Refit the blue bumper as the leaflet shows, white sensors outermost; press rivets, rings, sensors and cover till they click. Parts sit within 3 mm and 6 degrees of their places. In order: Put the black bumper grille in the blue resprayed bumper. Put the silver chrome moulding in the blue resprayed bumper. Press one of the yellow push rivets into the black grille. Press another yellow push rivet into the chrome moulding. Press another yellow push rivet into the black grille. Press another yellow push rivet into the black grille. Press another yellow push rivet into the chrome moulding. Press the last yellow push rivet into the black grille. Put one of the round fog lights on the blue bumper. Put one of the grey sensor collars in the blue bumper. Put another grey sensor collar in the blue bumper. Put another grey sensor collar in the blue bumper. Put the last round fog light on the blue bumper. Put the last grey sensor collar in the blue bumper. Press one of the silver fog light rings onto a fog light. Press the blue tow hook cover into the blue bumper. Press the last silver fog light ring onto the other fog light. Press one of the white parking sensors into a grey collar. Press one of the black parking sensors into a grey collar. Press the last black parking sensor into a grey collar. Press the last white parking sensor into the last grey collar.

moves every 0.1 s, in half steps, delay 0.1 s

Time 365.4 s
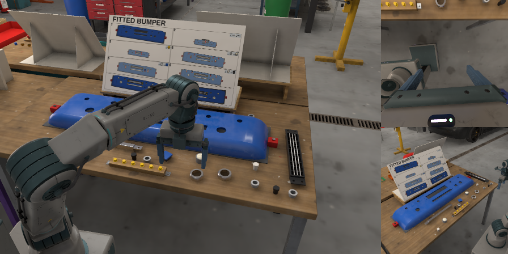C535 R496648424500600500598500483110e433597363

hold
R500496500
R500486500e500486500
R500474500e500472500
R500460500e500460500
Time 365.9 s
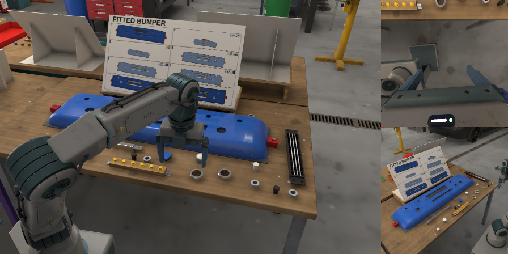C535 R496646424500600500598500483110e433596363

R500450500e499456502
R499446502e499454502
R499450502e499456502
R500456500e500458500
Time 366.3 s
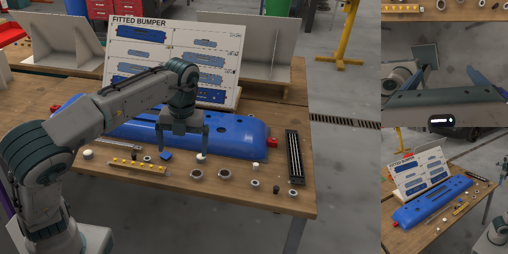C535 R496636424500600500598500483110e433587364

R500458500e500458500
R500458500e500458500
R500460500e500458500
R500458500e500458500
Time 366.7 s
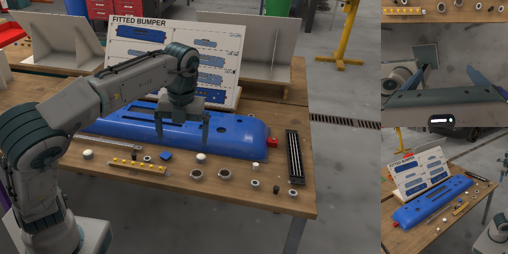C535 R496626424500600500598500483110e432578364

R500460500e500458500
R500460500e500458500
R500458500e500458500
R500458500e500458500
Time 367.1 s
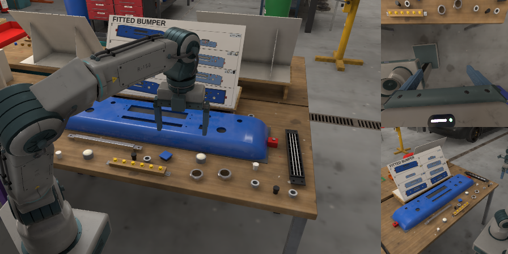C535 R496617424500600500598500483110e432569364

R500464500e501458498
R500474500e502460497
R500486500
hold
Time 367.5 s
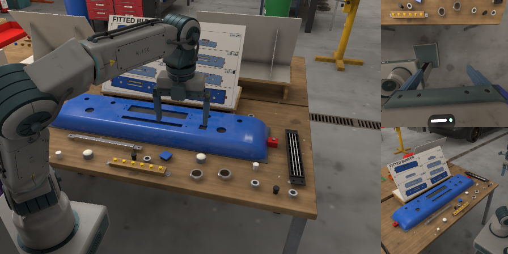C535 R496611424500600500598500483110e433560364

hold
hold
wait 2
B500500494
B500500480
